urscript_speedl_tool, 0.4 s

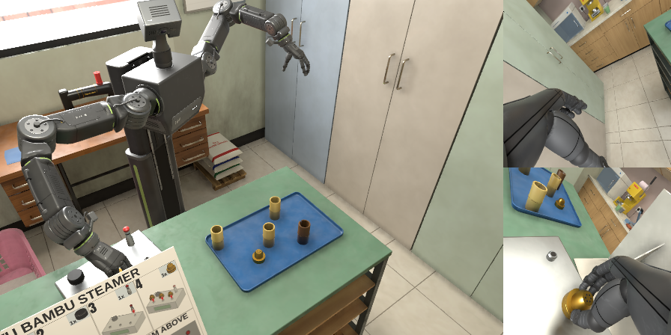R -371 828 596, 1 100 0, 96 -1 -29, 25, tips 13 18 104, 19 56 105, 4 56 105, -9 36 47, -18 35 43. L 171 634 1459, 0 100 0, -89 0 45, 81, tips 13 10 103, 18 -89 104, 3 -90 105, -11 -90 102, -24 -88 86. Base. Camera 929, -1 62 79, 100 2 0

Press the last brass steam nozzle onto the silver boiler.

speedl(in_tool([0.010, 0.017, -0.067, 0.00, 0.00, 0.00]), a=5) # right
rq_move(107) # right
set_thumb([0.000, -0.014, 0.001]) # right
set_index([0.000, 0.018, 0.000]) # right
set_middle([0.003, 0.019, 0.000]) # right
set_ring([0.001, -0.004, 0.014]) # right
set_little([-0.001, -0.003, 0.011]) # right
speedl(in_tool([0.001, -0.001, 0.000, 0.00, 0.00, 0.00]), a=5) # left
rq_move(0) # left
set_thumb([0.000, 0.000, 0.000]) # left
set_index([0.000, 0.000, 0.000]) # left
set_middle([0.000, 0.000, 0.000]) # left
set_ring([0.000, 0.000, 0.000]) # left
set_little([0.000, 0.000, 0.000]) # left
set_base([0.000, 0.000, 0.000])
